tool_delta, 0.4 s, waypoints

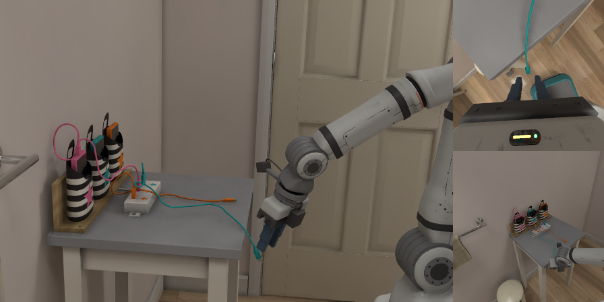R 108 567 1221, -29 94 19, 63 4 77, 27. Base. Camera 1409, 1 28 96, 100 -3 0

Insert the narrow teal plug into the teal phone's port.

R511500529500501500500 B500500500
